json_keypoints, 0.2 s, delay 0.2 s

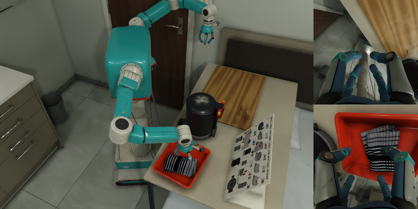R 297 -515 129, 13 25 -96, -95 -23 -19, 80, tips 0 -47 123, 46 0 123, 0 46 123, -47 0 123. L 501 223 340, -1 0 -100, 96 -29 -1, 28, tips 0 21 123, 20 0 123, 0 -20 123, -20 0 123. Base. Camera 155 -1298 1239, 0 72 -70, 100 -3 -3
{"right": {"points": [281.3, -545.1, 244.2, 344.7, -503.3, 138.7, 249.5, -526.2, 119.6], "thumb": [0.0, -46.7, 122.8], "index": [46.2, 0.0, 123.2], "middle": [0.0, 46.5, 123.1], "ring": [-46.6, 0.0, 122.8]}, "left": {"points": [502.1, 223.3, 460.5, 523.8, 216.1, 340.3, 478.1, 229.9, 340.7], "thumb": [0.0, 20.7, 123.3], "index": [20.4, 0.0, 123.4], "middle": [0.0, -20.5, 122.9], "ring": [-20.4, 0.0, 123.0]}, "base": [0.0, 0.0, 0.000]}

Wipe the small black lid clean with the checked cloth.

{"right": {"points": [273.8, -532.1, 222.0, 314.9, -501.8, 102.4, 234.3, -561.4, 101.6], "thumb": [0.0, -46.9, 122.8], "index": [46.8, 0.0, 123.1], "middle": [0.0, 46.6, 123.0], "ring": [-46.9, 0.0, 122.8]}, "left": {"points": [502.4, 223.4, 460.3, 524.1, 216.2, 340.1, 478.4, 230.0, 340.5], "index": [20.6, 0.0, 123.6], "middle": [0.0, -20.1, 123.0], "ring": [-21.3, 0.0, 123.2]}, "base": [0.2, 0.0, 0.000]}
